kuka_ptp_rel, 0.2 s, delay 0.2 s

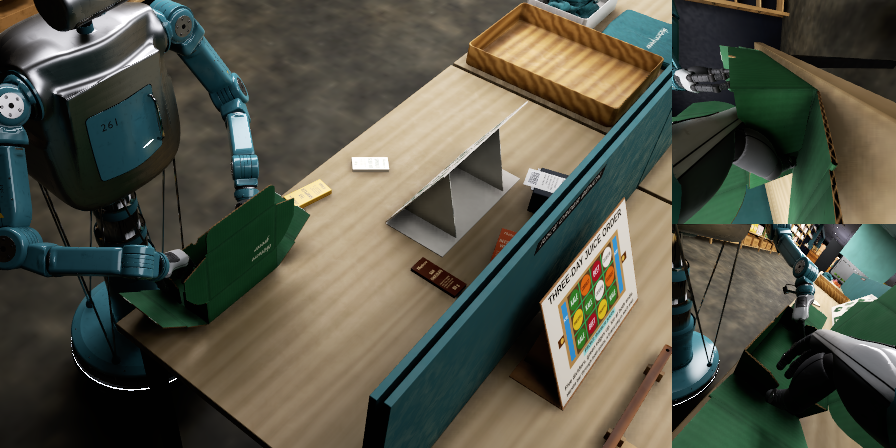R joints 35 32 -39 91 78 -82 -55, 408 -141 893, -12 2 -99, 0 100 2, 32, tips 15 22 124, 22 70 125, 2 68 125. L joints 10 30 -39 102 31 -33 -67, 447 116 820, 70 6 -71, -5 100 4, 0, tips 14 -38 123, 20 -50 124, 5 -50 123. Torso joints 382. Base. Camera 1401 -850 2300, -42 57 -71, 78 63 4

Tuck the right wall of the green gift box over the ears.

R: PTP_REL {A1 -5.22, A2 4.22, A3 7.48, A4 -1.03, A5 8.08, A6 2.78, A7 -6.90}
R: GRIP(52.8)
